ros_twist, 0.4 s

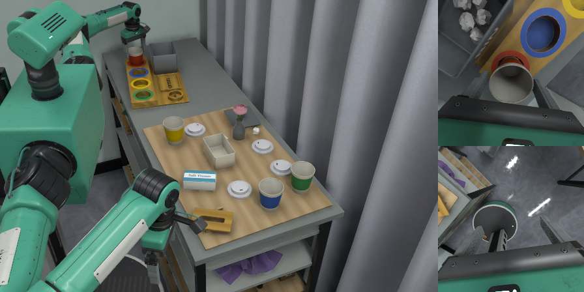R 356 -371 260, -1 0 -100, -23 -97 0, 110. L 136 962 90, -1 0 -100, -74 -67 1, 85. Base. Camera 450 -998 1080, 4 78 -63, 100 -4 1

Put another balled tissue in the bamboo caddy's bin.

right_twist: {linear: {x: 0.000, y: 0.000, z: 0.000}, angular: {x: 0.00, y: 0.00, z: 0.00}}
right_gripper: {position: 0.110}
left_twist: {linear: {x: 0.040, y: -0.060, z: 0.101}, angular: {x: 0.00, y: -0.01, z: 0.14}}
left_gripper: {position: 0.085}
cmd_vel: {linear: {x: 0.000, y: 0.000}, angular: {z: 0.000}}
